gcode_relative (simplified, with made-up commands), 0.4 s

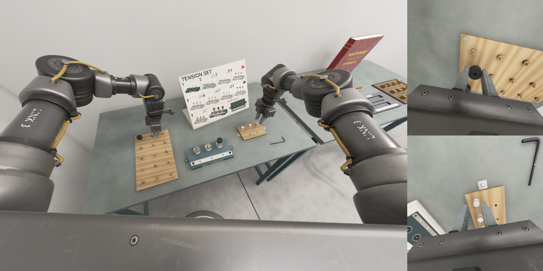R 677 -307 57, 0 0 -100, -94 -33 0, 29. L 571 278 54, -2 21 -98, -95 -29 -4, 28. Base. Camera 124 3 651, 59 2 -81, 3 -100 0

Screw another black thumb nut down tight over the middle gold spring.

T2 G91 G1 X-21.3 Y-82.2 Z22.5 A-3.6 B-2.5 C14.5 S0.2
